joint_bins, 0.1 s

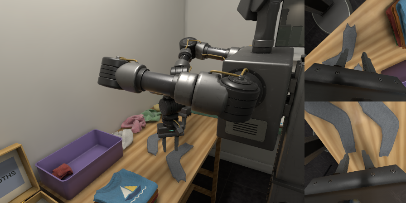R joints 100 7 -113 120 -66 -2 -60, 393 -73 132, 0 0 -100, 99 -17 0, 39. L joints 99 13 -114 137 -69 -10 161, 338 132 132, 0 0 -100, 75 66 0, 40. Torso joints 757. Base. Camera -29 792 662, 53 -76 -37, -83 -55 -4

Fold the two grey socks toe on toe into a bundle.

126 127 126 128 129 125 129 90 125 126 126 127 128 124 129 94 128 128 128 128
